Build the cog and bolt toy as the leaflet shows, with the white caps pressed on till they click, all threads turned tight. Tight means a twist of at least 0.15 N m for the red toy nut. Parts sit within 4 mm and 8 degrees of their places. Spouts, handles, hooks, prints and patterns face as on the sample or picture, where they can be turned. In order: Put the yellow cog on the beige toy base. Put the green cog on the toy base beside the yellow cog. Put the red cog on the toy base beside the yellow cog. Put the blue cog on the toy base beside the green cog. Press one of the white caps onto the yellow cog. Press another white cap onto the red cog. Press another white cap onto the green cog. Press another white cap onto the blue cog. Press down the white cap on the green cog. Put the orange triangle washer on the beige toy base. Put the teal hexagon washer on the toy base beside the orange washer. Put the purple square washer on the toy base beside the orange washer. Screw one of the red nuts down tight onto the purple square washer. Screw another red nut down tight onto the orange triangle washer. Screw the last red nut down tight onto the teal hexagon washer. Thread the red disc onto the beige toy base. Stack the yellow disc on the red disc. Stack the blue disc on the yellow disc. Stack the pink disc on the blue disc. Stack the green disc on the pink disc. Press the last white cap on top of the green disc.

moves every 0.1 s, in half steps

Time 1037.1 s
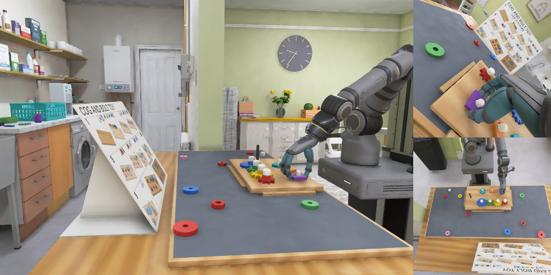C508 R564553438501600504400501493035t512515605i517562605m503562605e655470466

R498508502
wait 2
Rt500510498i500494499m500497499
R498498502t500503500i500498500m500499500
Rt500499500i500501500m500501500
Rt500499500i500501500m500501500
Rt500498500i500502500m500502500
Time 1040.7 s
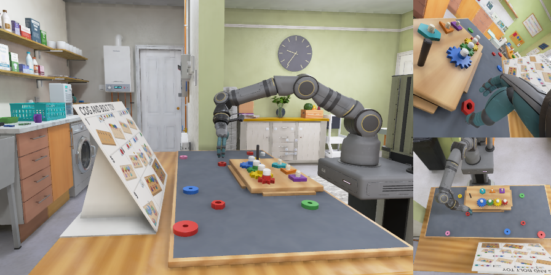C508 R515549500500600500482500402051t512507605i517571605m503571605e592487511

hold
hold
hold
R500516500500498500500t500505500i500496500m500495500
R500532500t501505500i500497500m500498500e490514494
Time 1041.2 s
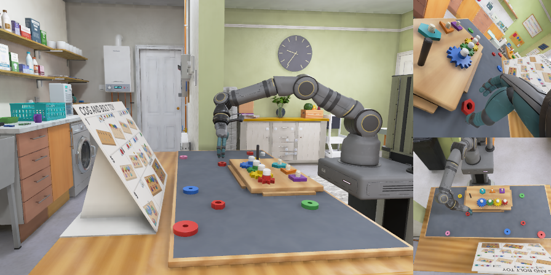C508 R515550500500600499483499401050t512508605i517570605m503571605e592488511

R500542502t500502500i500498500m500498500
R500536500t500501500i500499500m500499500
R500524502t500506500i500496500m500497500
R500514500t500501500i500499500m500499500
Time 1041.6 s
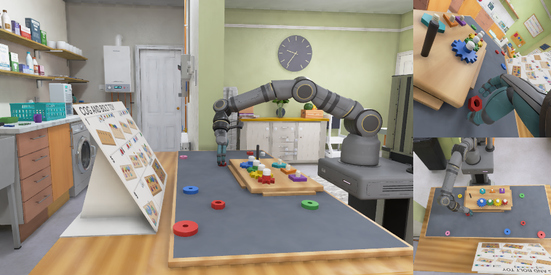C508 R515557500500600499483499401043t513512605i517567605m503568605e590490510

Rt500506499i500496499m500497499
Rt500499500i500501500m500499500
R500498502i500501500
Rt500497500
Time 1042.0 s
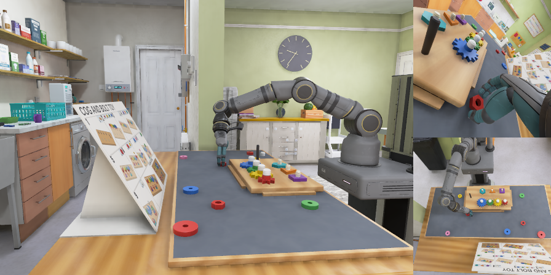C508 R515557500500600499483499401040t513514605i517566605m503566605e590490510

hold
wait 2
R500500500t500505500i500495500m500495500
R500502500
Rt500505500i500495500m500495500
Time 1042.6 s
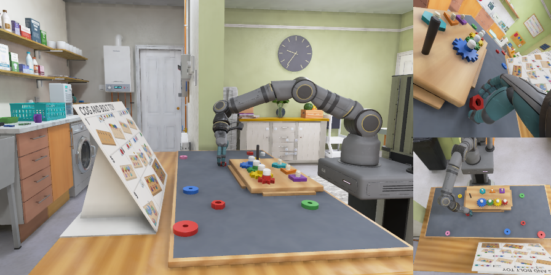C508 R515558500500600500483499401035t513515604i517563605m503563605e590490511

Rt500504500i500496500m500495500
Rt500504500i500496500m500495500
Rt500504500i500496500m500495500
Rt500504500i500496500m500495500
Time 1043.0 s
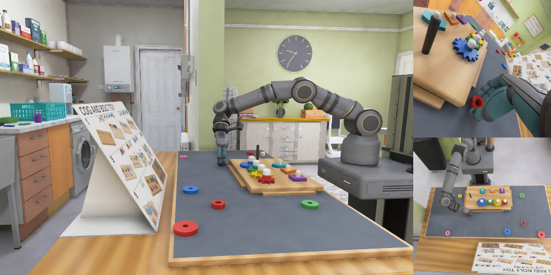C508 R515558500500600499483499401027t513519605i517558605m503558606e590490511

Rt500499500i500496500m500500499
Rt501510498i500495499m500497499
R500496500t502520494i500490497m500494497
R502478498500502500500t503529490i500485495m500491497
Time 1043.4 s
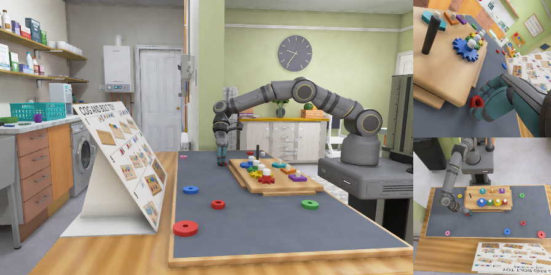C508 R515558500500600499483499401024t513520604i518557605m503557605e590490510

R506456490500506500500t502526491
R522440468500512500500t502526490i499483494m501489496
R541434444500518500500
R556440420500522498500t502526491
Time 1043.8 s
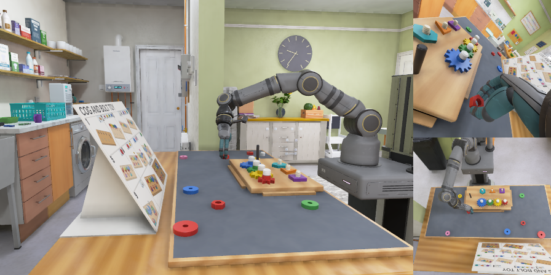C508 R518549495500600500477499403023t513521604i517557605m504556605e596481507

R565450407500522498500
R570464402500520498500
R574474401500520500500
R577482403500518500500
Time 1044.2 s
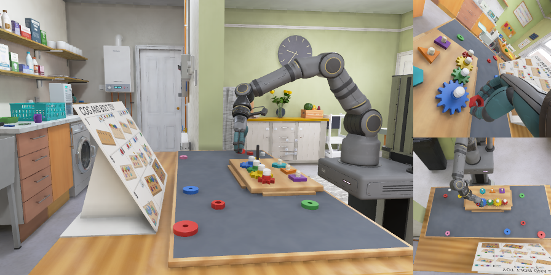C508 R530541477500600500464500407023t513521604i517556605m504556605e611467501

R579486404500518500500
R581492406500518498500
R581496406500518498500
R584500407500518500500
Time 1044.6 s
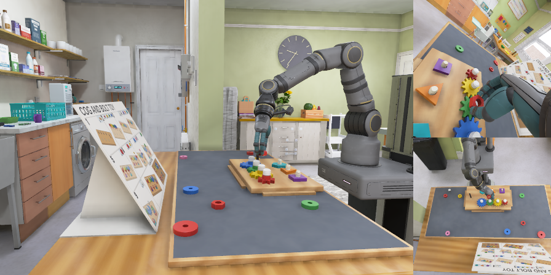C508 R545539460500600500453500412023t513521604i517556605m504556605e624460499

R584504409500520500500
R583510414500520500500
R575516422500520498500
R555520443500518498500
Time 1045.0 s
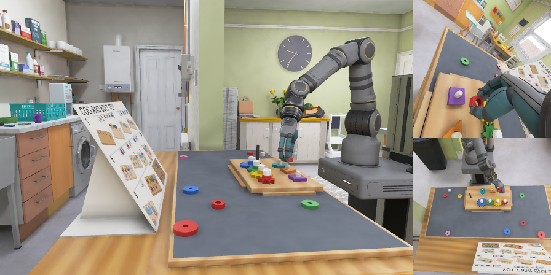C508 R560541444500600500442500418023t513521604i517556605m504556605e634457499

R533520466498516500500
R515514484498510500500
R507508494
R502502500500502500500
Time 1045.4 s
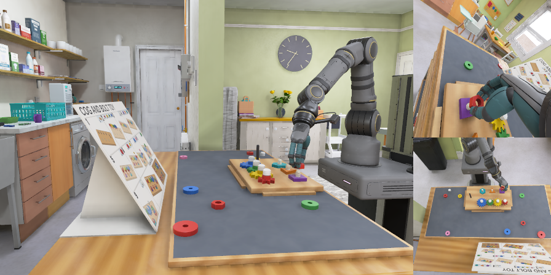C508 R565544439500600499437499423023t513521604i517556605m504556605e635457498

hold
hold
hold
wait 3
R496502501500498500500
